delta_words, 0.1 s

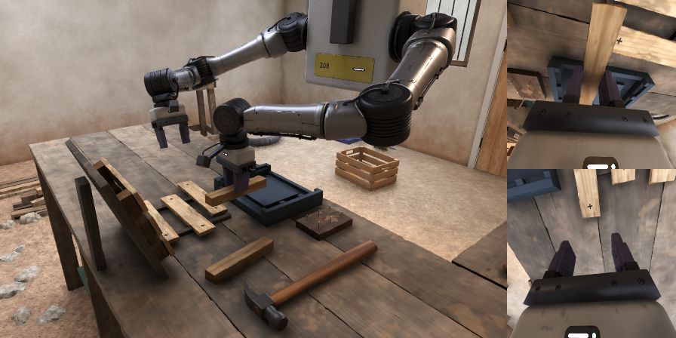R -234 355 1028, 20 94 -27, -81 0 -59, 60. L -44 397 827, 2 100 2, -61 0 79, 29. Base. Camera 493, 0 40 92, 100 1 0

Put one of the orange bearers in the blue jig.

R right 0 L right 9 down 2 away 53 cw 1 close 29 B500500500
